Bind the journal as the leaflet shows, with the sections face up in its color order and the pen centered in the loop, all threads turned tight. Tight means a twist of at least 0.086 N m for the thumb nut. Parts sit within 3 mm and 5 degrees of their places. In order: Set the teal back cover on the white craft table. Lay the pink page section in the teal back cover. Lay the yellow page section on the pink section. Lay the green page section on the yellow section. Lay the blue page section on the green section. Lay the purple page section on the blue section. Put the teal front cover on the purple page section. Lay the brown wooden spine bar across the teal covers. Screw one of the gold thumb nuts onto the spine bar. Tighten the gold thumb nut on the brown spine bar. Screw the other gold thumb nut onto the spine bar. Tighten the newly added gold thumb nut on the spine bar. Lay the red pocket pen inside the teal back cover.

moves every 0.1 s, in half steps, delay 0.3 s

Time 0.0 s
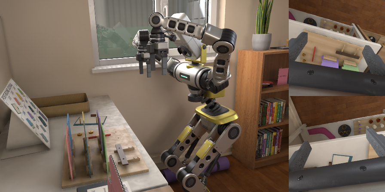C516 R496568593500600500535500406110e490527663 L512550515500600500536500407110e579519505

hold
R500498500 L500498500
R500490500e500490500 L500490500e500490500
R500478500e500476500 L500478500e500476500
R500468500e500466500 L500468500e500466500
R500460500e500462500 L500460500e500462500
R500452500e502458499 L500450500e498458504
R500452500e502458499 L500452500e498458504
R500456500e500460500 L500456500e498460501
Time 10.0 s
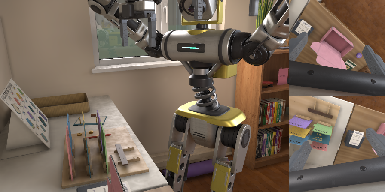C516 R489516452500600500568500427110e457475516 L533498387500600500568500427110e599467403

B500500429
B500500434
L502500499 B500500439
B500500445
B500500452
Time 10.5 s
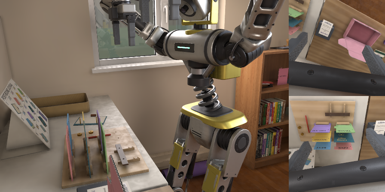C516 R479516472500600500547500412110e463475539 L504498397500600500547500412110e575467396

B500500459
L502500499 B500500467
B500500476
B500500484
R501500497 L502500499
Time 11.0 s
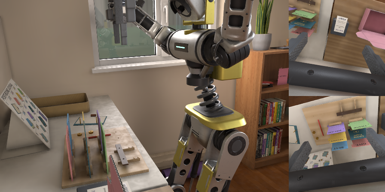C516 R475516489500600500528500404110e474475560 L484498410500600500529500404110e551467396

hold
hold
hold
L500500500
hold
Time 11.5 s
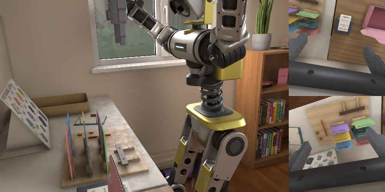C516 R475516491500600500526500403110e476475562 L482498412500600500526500403110e548467396

hold
R490522521490486488460
R478546543478472474460
R467556560475468469460
R467556562476470470465
R470554556483478478500
R471552550491486489500e505546552
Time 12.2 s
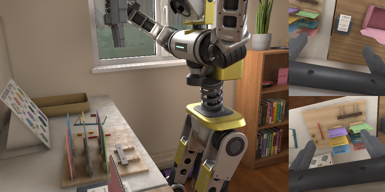C516 R471523497513599490538486408065e471487575 L482498412500600500526500403110e548467396

R472548545495492496500
R474546541
R469556544
R462566551502500503500
R456576560502502506500
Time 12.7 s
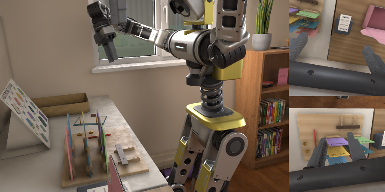C516 R463537511529594481548469418039e471501589 L482498412500600500526500403110e548467396

R455584566504504509500e523532542
R452588569507506510500e522530538
R449588572507508510500e522530533
R447590573508510512500
R447592573509508513500
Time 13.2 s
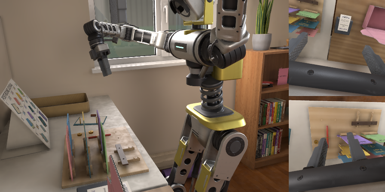C516 R452557527524596483548473417039e476511599 L482498412500600500526500403110e548467396

R448590574510508515500
R449588576512510514500
R450586573512512514500
R452582569512510514500
R464570555513510513500
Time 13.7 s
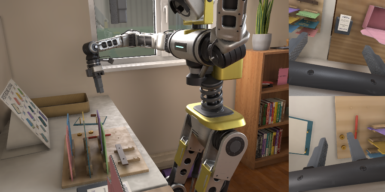C516 R438583548512599489543485411039e481519606 L482498412500600500526500403110e548467396

R476554537512508511500
R488528518507504507500e496498498
R496508505502502503500e499494498
hold
hold
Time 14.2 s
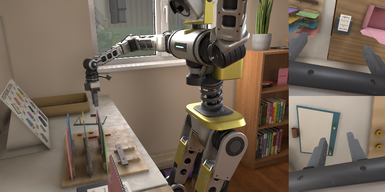C516 R428602563501600500537499407039e481523606 L482498412500600500526500403110e548467396

R499524498
R500550500
R502558499
R500554500
R500550500
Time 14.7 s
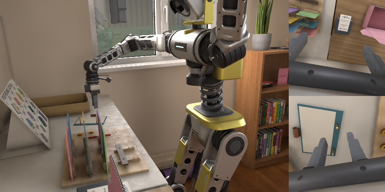C516 R428605563500600500536500407039e480525605 L482498412500600500526500403110e548467396

R501546502
R500542500
R500536500
R500522500
hold
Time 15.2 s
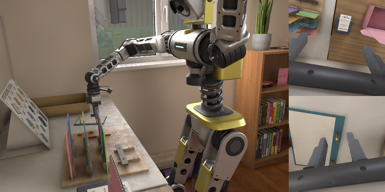C516 R428620563500600500536500407039e478530602 L482498412500600500526500403110e548467396

hold
R500500500500500500460
hold
R500500500
hold
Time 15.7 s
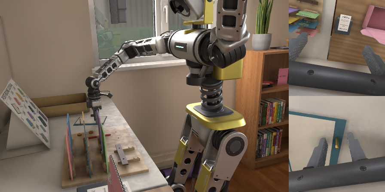C516 R428624563500600500536500407039e477532601 L482498412500600500526500403110e548467396

hold
hold
R500476500500502500500
R500456500500504500500
R500462500500506500500
R501480502500508500500
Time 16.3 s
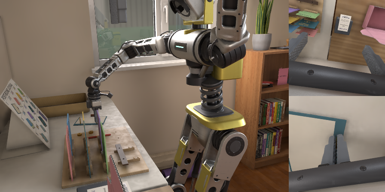C516 R428622563500600500536500407004e478531601 L482498412500600500526500403110e548467396

R498490501500516500500
R497492502500524500500
R499494506500540500500
R498496508501556502500e502492503
R498498511501564502500
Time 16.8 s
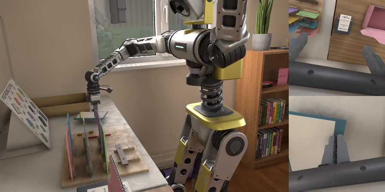C516 R428616563500600500523500403004e479529603 L482498412500600500526500403110e548467396

R496498512500566500500
R497500514500560500500
R496502512500554500500
R498500511500556500500
R498498511500560500500
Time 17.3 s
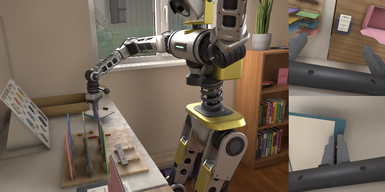C516 R427615566500600500471500404004e479528604 L482498412500600500526500403110e548467396

R498498511500564500500
R496500512500568500500
R496500512500568500500e501498502
R498502511500566500500e501494502
R498502508500562500500
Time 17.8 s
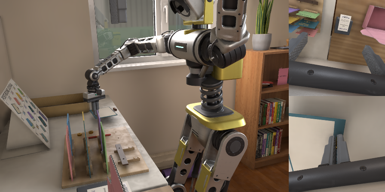C516 R426615570500600500419500441004e481529605 L482498412500600500526500403110e548467396

R499504506502554499500
R501506504502540499500
R499508503500524500500
R498520501500514500500
R500534500500508500500
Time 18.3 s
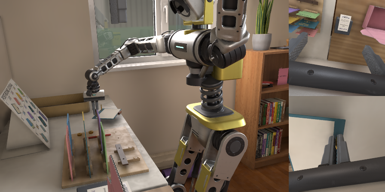C516 R426616572500600500400500490004e481528605 L482498412500600500526500403110e548467396

R500534500500504500500
R500522500
R502510499
hold
R500500500
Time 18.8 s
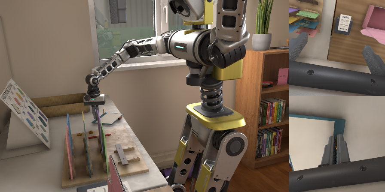C516 R426623572500600500400500498004e479531603 L482498412500600500526500403110e548467396

hold
R500500500500500500526
hold
hold
hold
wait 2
